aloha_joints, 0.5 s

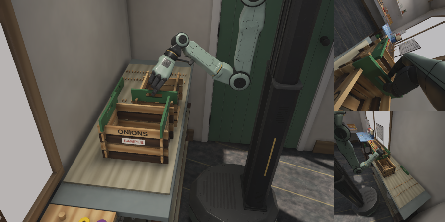R joints 2 -5 132 44 -92 -77, 476 139 237, 46 11 -88, 10 98 18, 3, tips 19 41 149, 22 74 150, 8 52 80, -13 45 71. Torso joints 787. Base. Camera 274 1273 948, 10 -81 -58, -99 -12 -1
[0.037, -0.096, 2.308, 0.769, -1.605, -1.344, 0.03, 0.019, 0.041, 0.149, 0.022, 0.074, 0.150, 0.008, 0.052, 0.080, -0.013, 0.045, 0.071, 0.787, 0.000, 0.000, 0.000]

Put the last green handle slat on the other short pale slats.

[0.037, -0.092, 2.313, 0.770, -1.610, -1.339, 0.06, 0.019, 0.039, 0.149, 0.021, 0.075, 0.150, 0.007, 0.054, 0.087, -0.013, 0.048, 0.079, 0.787, 0.000, 0.000, 0.000]
